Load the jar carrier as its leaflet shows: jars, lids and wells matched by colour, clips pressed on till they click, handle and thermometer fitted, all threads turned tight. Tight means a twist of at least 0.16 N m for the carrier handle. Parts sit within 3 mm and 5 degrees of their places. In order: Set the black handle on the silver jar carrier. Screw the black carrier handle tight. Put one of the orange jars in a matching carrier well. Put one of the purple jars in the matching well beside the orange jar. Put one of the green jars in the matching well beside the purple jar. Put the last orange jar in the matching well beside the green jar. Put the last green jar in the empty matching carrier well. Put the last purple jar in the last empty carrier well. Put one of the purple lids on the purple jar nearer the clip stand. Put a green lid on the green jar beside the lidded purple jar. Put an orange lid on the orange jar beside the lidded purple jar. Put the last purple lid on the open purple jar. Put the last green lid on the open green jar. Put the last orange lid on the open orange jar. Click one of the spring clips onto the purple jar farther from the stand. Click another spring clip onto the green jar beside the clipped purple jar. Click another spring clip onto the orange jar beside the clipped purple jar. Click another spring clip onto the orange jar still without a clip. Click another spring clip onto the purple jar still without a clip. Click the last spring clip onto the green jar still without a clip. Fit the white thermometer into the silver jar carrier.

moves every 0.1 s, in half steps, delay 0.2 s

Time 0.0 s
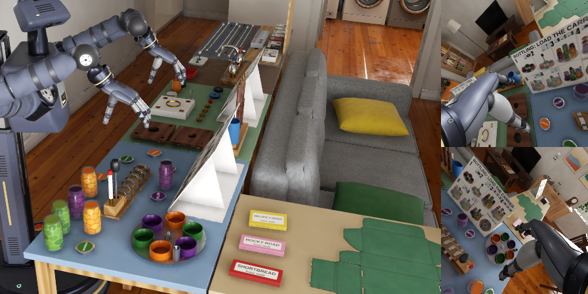C528 R442666591500600500599500510096t515488623i521606624m504606625r487607622l472604602e347646566 L462674694500600500400500490096t515512623i521394624m504394625r487393622l472396602e418640770

hold
R500496500 L500496500
R500486500e500488500 L500488500e500488500
R500474500e500474500 L500474500e500474500
R498464501e500464500 L498464501e500464500
R499456503e501458502 L498454501e500458500
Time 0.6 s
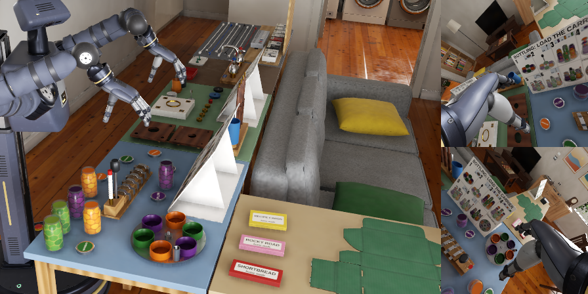C528 R442664591500600500599500510096t515488623i521606624m504606625r487607622l472604602e347645566 L462672694500600500400500490096t515512623i521394624m504394625r487393622l472396602e418639770

R501448502e503454501 L500448500e497454499
R500454500e503456501 L501454502e500456500
R500456500e500458500 L500458500e500458500
R500456500e500458500 L500458500e500458500
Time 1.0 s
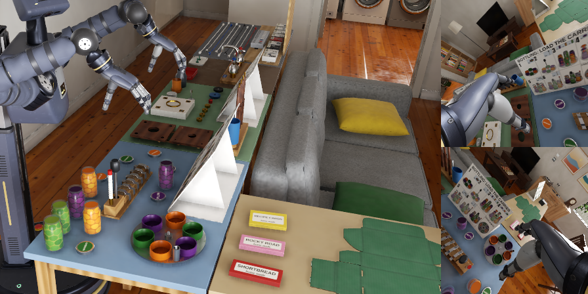C528 R442652591500600500599500510096t515488623i521606624m504606625r487607622l472604602e347634566 L462660694500600500401500490096t515512623i521394624m504394625r487393622l472396602e418628769

R500458500e500458500 L500458500e500458500
R498458501e500458500 L498458501e500458500
R498460501e499460498 L498462501e501460502
R500458500e500458500 L500458500e500458500
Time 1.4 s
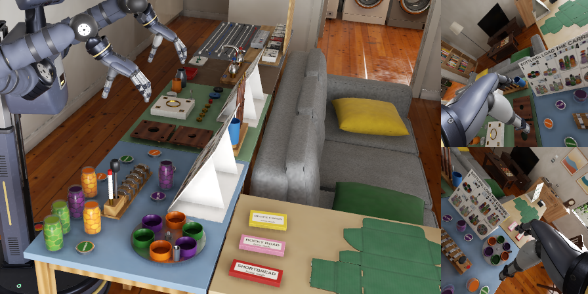C528 R442643591500600500599500510096t515488623i521606624m504606625r487607622l472604602e347625566 L462651694500600500401500490096t515512623i521394624m504394625r487393622l472396602e418618769

R500458500e500458500 L501458502e500458500
R500458500e500458500 L500458500e500458500
R500460500e500458500 L500460500e500458500
R500460500e500460500 L500458500e500458500
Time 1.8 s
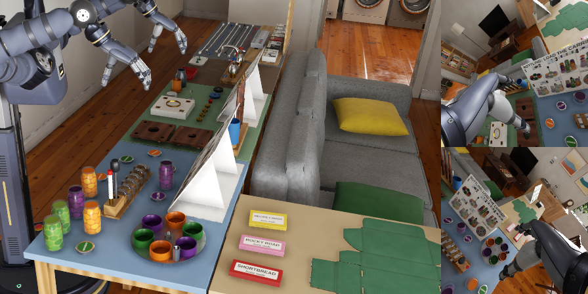C528 R442635591500600500599500510096t515488623i521606624m504606625r487607622l472604602e347618566 L462643694500600500401500490096t515512623i521394624m504394625r487393622l472396602e418611769

R499458503e500460500 L500458500e500460500
R499462503e500462500 L500462500e501462502
R500472500e497464499 L498474501e503466503
R500486500e497478499 L499486503e503480503
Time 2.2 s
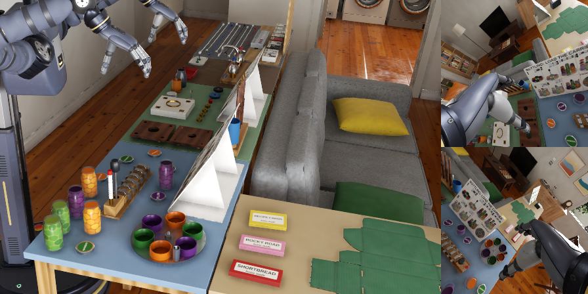C528 R442626592500600500599500510096t515488623i521606624m504606625r487607622l472604602e347609566 L462634694500600500401500490096t515512623i521394624m504394625r487393622l472396602e418602769

Le501494502
hold
hold
hold
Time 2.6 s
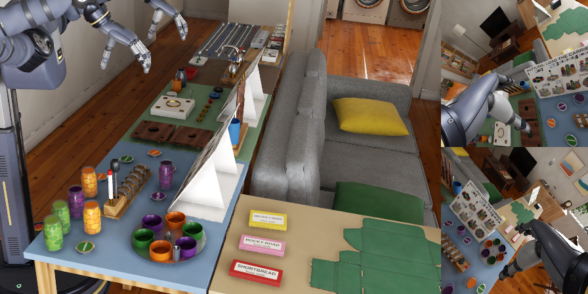C528 R442624592500600500599500510096t515488623i521606624m504606625r487607622l472604602e346604566 L462631695500600500401500490096t515512623i521394624m504394625r487393622l472396602e418598770

hold
B500500499
R500498500 B500500494
B500500487
B500500480
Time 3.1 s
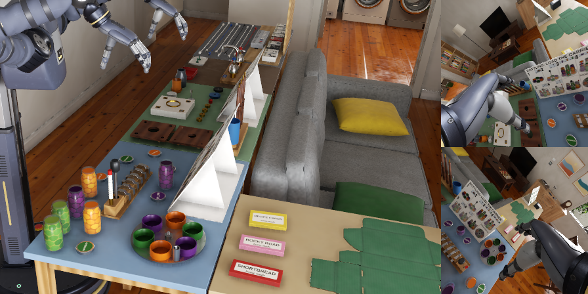C528 R441624591500600500599500510096t515488623i521606624m504606625r487607622l472604602e346604566 L462631694500600500400500490096t515512623i521394624m504394625r487393622l472396602e418598770

B500500475
L499500496 B500500469
R497500499 B500500462
B500500456
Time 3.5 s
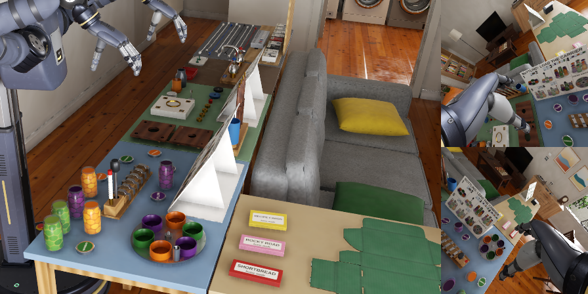C528 R435623585500600500600500504096t515488623i521606624m504606625r487607622l472604602e339604566 L461631686500600500400500497096t515512623i521394624m504394625r487393622l472396602e422598765

L499498498 B500500451
B500500446
B500500441
R497498499 B500500437
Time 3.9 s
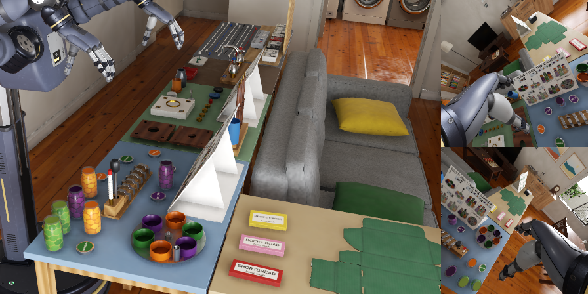C528 R418624572500600500599500490096t515488623i521606624m504606625r487607622l472604602e322604566 L459631668500600500401500510096t515512623i521394624m504394625r487393622l472396602e430598753

B500500433
B500500429
B500500425
B500500423
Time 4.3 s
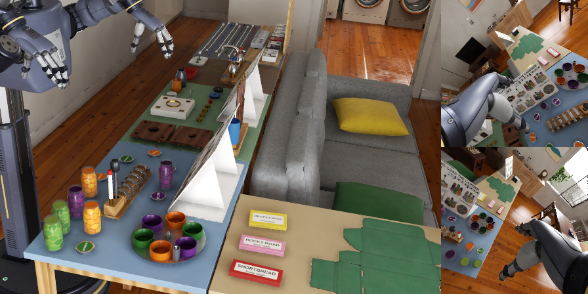C528 R392623558500600500596500471096t515488623i521606624m504606625r487607622l472604602e298604571 L451631645500600500404500530096t515512623i521394624m504394625r487393622l472396602e439598734

R498500501 B500500420
L498500501 B500500418
B500500417
B500500416
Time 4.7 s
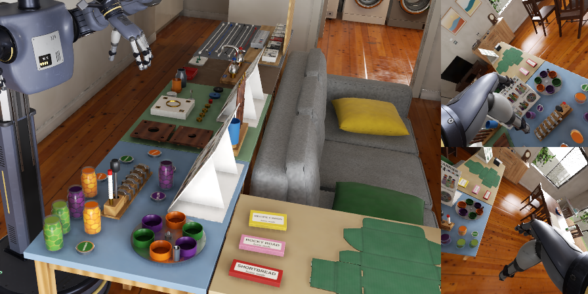C528 R353624547500600500584500446096t515488623i521606624m504606625r487607622l472604602e263604587 L433631615500600500416500554096t515512623i521394624m504394625r487393622l472396602e446598701

B500500415
B500500415
B500500416
B500500416
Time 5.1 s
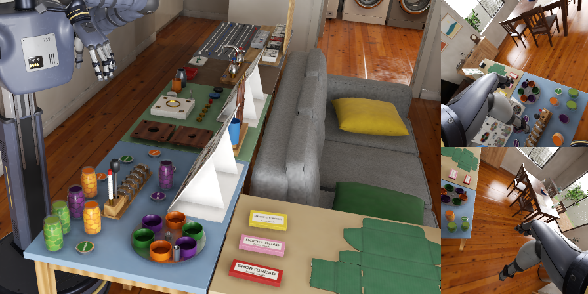C528 R319624547500600500570500429096t515488623i521606624m504606625r487607622l472604602e243604603 L412631595500600500430500571096t515512623i521394624m504394625r487393622l472396602e445598680

B500500418
B500500420
B500500423
B500500426
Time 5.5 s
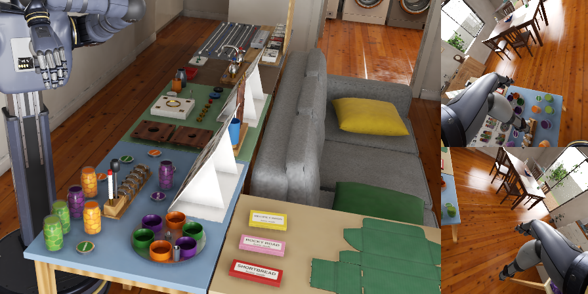C528 R278624557500600500547500412096t515488623i521606624m504606625r487607622l472604602e219604636 L381631577500600500453500588096t515512623i521394624m504394625r487393622l472396602e434598647

B500500430
B500500433
B500500437
B500500442
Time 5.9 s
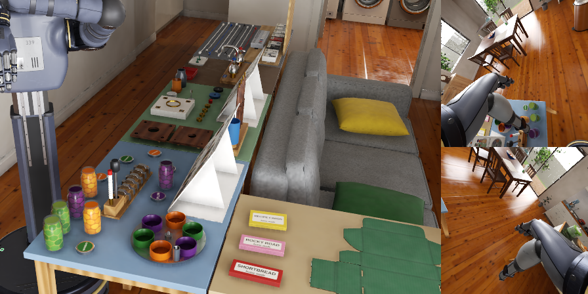C528 R253624571500600500530500405096t515488623i521606624m504606625r487607622l472604602e211604656 L358631571500600500470500596096t515512623i521394624m504394625r487393622l472396602e425598631

B500500448
B500500453
R504498499 B500500458
L504500499 B500500464
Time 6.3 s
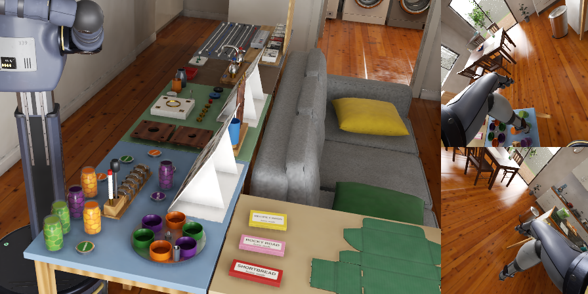C528 R233624586500600500513500401096t515488623i521606624m504606625r487607622l472604602e205604678 L336631569500600500487500599096t515512623i521394624m504394625r487393622l472396602e412598616

R502500499 B500500470
B500500476
L503500501 B500500482
R504500499 B500500489
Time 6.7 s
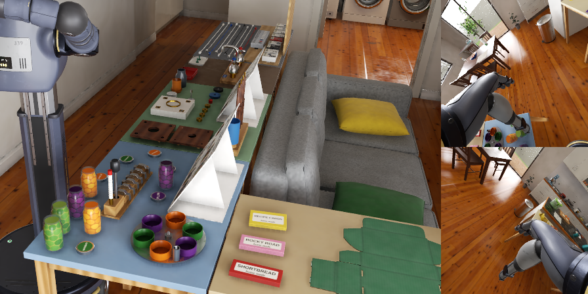C528 R222623597500600500502500400096t515488623i521606624m504606625r487607622l472604602e204604693 L323631569500600500498500600096t515512623i521394624m504394625r487393622l472396602e402598607

hold
B501500503
B504500511
B508500521
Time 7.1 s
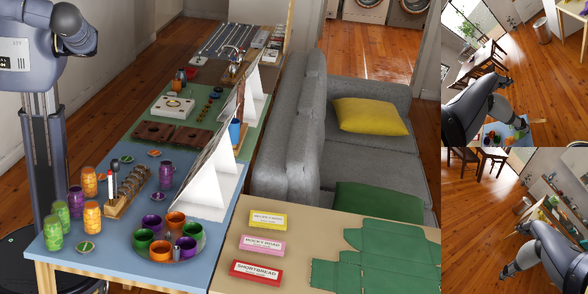C528 R219624601500600500500500400096t515488623i521606624m504606625r487607622l472604602e204604698 L319631570500600500500500600096t515512623i521394624m504394625r487393622l472396602e399598605

R502500495 L505500496 B511500529
B514500537
B517501544
B520501552
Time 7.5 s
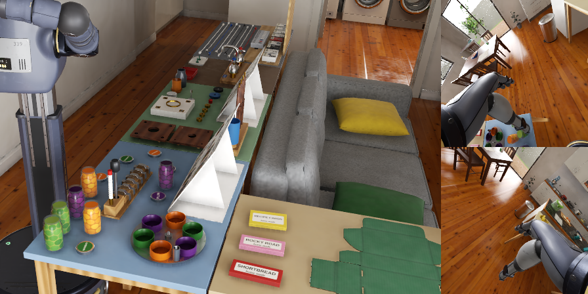C528 R228624587500600500508500400096t515488623i521606624m504606625r487607622l472604602e205604682 L330631564500600500492500600096t515512623i521394624m504394625r487393622l472396602e407598606

R504498499 B522501557
B524501563
R504500499 L504500499 B526502568
B528502573
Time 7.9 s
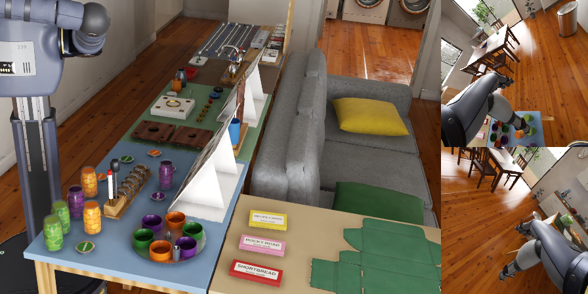C528 R249623560500600500525500403096t515488623i521606624m504606625r487607622l472604602e210604650 L354631556500600500475500597096t515512623i521394624m504394625r487393622l472396602e422598610

B529502576
B530502578
B531502581
B532503582
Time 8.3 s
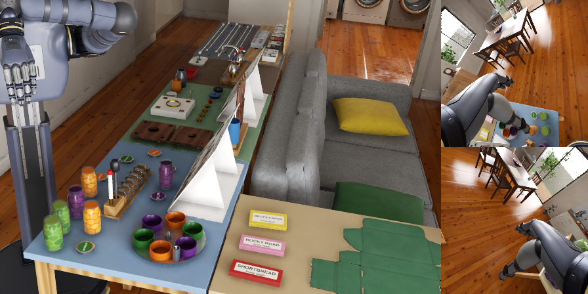C528 R279624535500600500544500410096t515488623i521606624m504606625r487607622l472604602e220604621 L382631551500600500456500590096t515512623i521394624m504394625r487393622l472396602e436598617

B532503583
B532503580
L503500503 B531502578
B530502576
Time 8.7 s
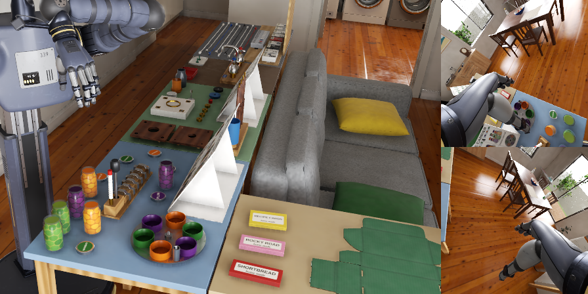C528 R323624512500600500565500424096t515488623i521606624m504606625r487607622l472604602e244604580 L419631554500600500435500576096t515512623i521394624m504394625r487393622l472396602e454598631

R499498503 B528502574
B527502570
L499500503 B525502564
B523502558
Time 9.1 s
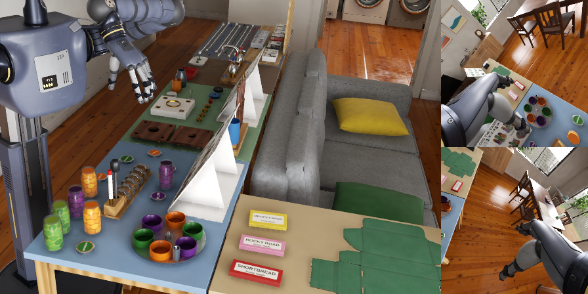C528 R367624502500600500581500441096t515488623i521606624m504606625r487607622l472604602e275604550 L451631565500600500420500559096t515512623i521394624m504394625r487393622l472396602e467598648

B520502551
R494498502 L496498501 B517501544
B514501537
L494498500 B512501531
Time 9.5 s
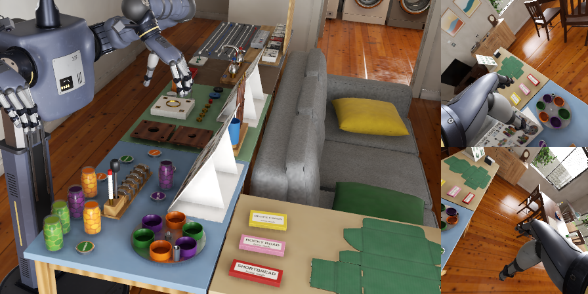C528 R401624500500600500590500456096t515488623i521606624m504606625r487607622l472604602e304604531 L473631577500600500410500545096t515512623i521394624m504394625r487393622l472396602e475598663

L496498500 B509501523
R498500501 B505501514
R496500500 L497498499
hold
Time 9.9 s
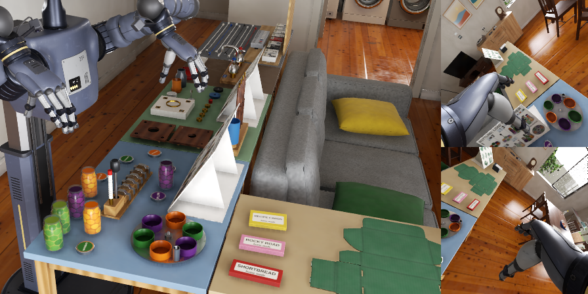C528 R417623502500600500593500463096t515488623i521606624m504606625r487607622l472604602e320604524 L482631584500600500407500537096t515512623i521394624m504394625r487393622l472396602e478598671

hold
hold
hold
L504502500
